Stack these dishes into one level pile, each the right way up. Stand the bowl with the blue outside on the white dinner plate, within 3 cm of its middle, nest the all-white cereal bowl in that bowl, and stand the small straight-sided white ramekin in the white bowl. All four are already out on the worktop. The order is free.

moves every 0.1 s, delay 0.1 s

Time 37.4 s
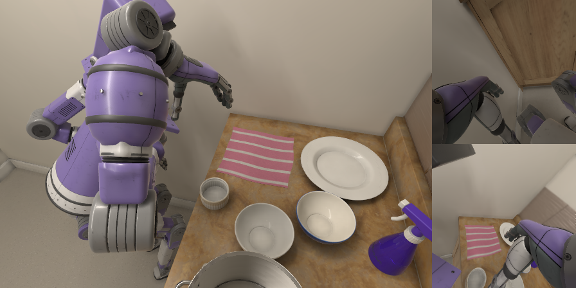C545 R490587362500600500587500549096t515488623i521606624m504606625r487607622e464590296 L418743443496600493405494470096t515512623i521394624m504394625r487393622e336652427

hold
R500498500 L500498500
R499494500e505495500 L501494500e499495500
R499488499e508490500 L501488501e499490500
R500482499e507484500 L501482501e499485500
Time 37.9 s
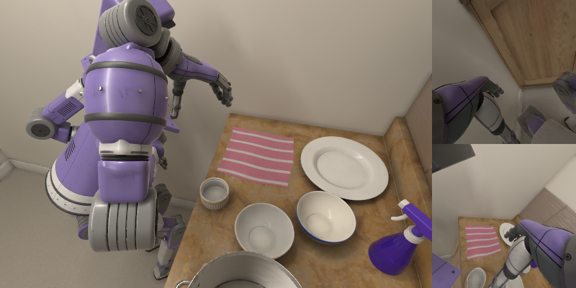C545 R489585362500600500587500549096t515488623i521606624m504606625r487607622e464590296 L418741443496600493405494470096t515512623i521394624m504394625r487393622e336651427

R500477500500500499500e502479500 L501478501500500500500e497482500
R499472500e499474501 L501473500500500499500e496479500
R499475500e499476500 L501475500e497480500
R499478500e499478499 L501478500e498482500
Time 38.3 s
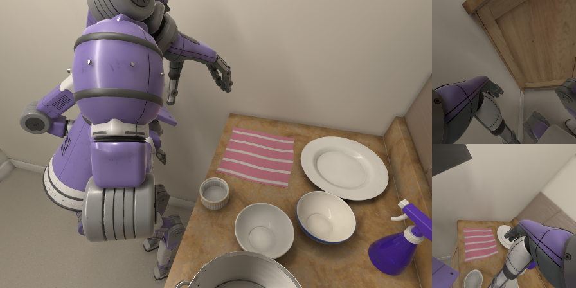C545 R489574362501600500587499549096t515488623i521606624m504606625r487607622e466581296 L418731444497600493405495470096t515512623i521394624m504394625r487393622e335644427

R499479499501500500500e499479498 L501480500e498483500
R499478499e498478498 L500478500501500500500e498482500
R499477500e498477498 L500477501e497482500
R499480500e498478498 L502479502500500499500e498485500
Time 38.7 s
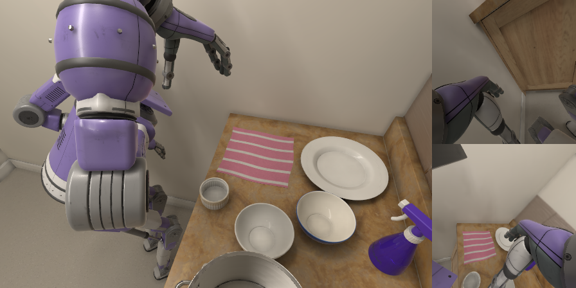C545 R489565361501600501587498549096t515488623i521606624m504606625r487607622e465571296 L419722444497600494405496470096t515512623i521394624m504394625r487393622e334636427

R499478500500500499500e496477497 L507476504501500497500e499487500
R500480500e496477497 L510476505502500496500e500489500
R500480499e495477496 L513474506503500495500e500490500
R499478499e494476496 L516470508503500494500e500491500
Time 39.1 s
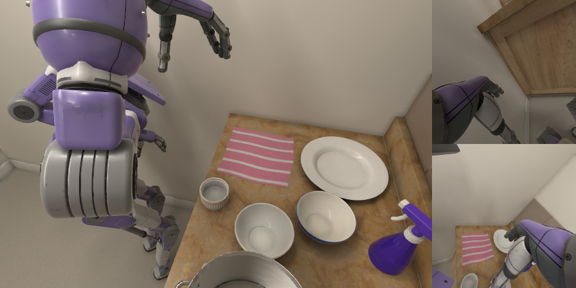C545 R488556361502600501587498549096t515488623i521606624m504606625r487607622e463561295 L422712446502600496405500470096t515512623i521394624m504394625r487393622e333630427

R499479500e494476496 L516470509503500494500e500492500
R499480500e493476496 L516470509503500494500e500494500
R500481500e491476495 L517470509504500493500e500495500
R501482500e490476495 L517470509504500493500e500496500
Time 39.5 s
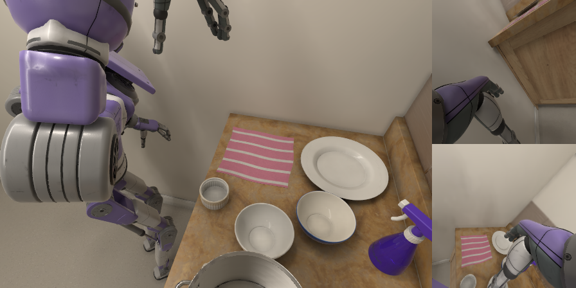C545 R488547361502600501587498549096t515488623i521606624m504606625r487607622e461551293 L429699450511599501405511470096t515512623i521394624m504394625r487393622e333627427

R502483501e489475495 L517470509504500493500e501498500
R503488502500500501500e489476495 L514475507503500493500e500500500
R504494502e493483497 L508485504502500496500e500500500
R504499502499500501500e499492499 L503494502
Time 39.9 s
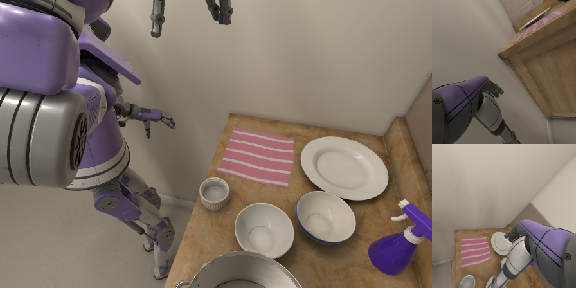C545 R489541362501600500587499549096t515488623i521606624m504606625r487607622e456540291 L436687453521598506407522471096t515512623i521394624m504394625r487393622e334626427

R503502501 L500499500500500500500
L501499500
hold
hold
